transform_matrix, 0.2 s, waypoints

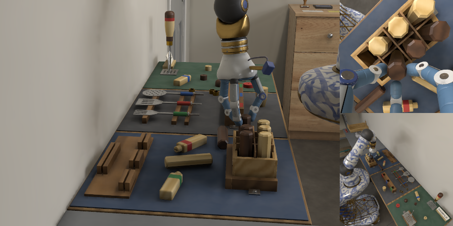R 388 304 119, -13 10 -99, 94 33 -9, 26, tips 0 -23 146, 20 13 146, -14 8 144. Base. Camera 411 1467 512, 11 -94 -32, -99 -12 0
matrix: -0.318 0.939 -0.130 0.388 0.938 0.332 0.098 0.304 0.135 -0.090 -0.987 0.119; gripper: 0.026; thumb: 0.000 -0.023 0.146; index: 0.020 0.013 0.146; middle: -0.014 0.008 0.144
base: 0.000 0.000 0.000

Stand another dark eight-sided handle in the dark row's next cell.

matrix: -0.325 0.935 -0.141 0.385 0.936 0.339 0.092 0.305 0.134 -0.102 -0.986 0.110; gripper: 0.011; thumb: 0.000 -0.019 0.145; index: 0.017 0.007 0.144; middle: -0.015 0.009 0.145
